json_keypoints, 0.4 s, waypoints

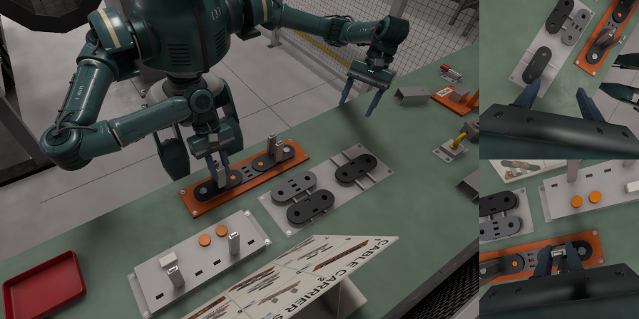R 418 -105 111, 41 0 -91, 0 -100 0, 25. L 467 315 188, 13 -36 -92, -94 -34 0, 70. Base. Camera 861 -312 746, -55 33 -77, 52 85 -1
{"right": {"points": [369.1, -105.8, 220.7, 418.1, -82.6, 111.2, 418.2, -127.9, 111.1]}, "left": {"points": [451.4, 358.1, 298.7, 424.6, 299.1, 188.1, 509.1, 330.2, 187.7]}, "base": [0.0, 0.0, 0.000]}

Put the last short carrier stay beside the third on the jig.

{"right": {"points": [367.2, -106.1, 219.8, 415.9, -88.3, 110.3, 416.0, -122.6, 110.1]}, "left": {"points": [451.2, 358.1, 298.7, 424.4, 299.1, 188.1, 508.9, 330.2, 187.7]}, "base": [-0.2, -0.1, 0.000]}
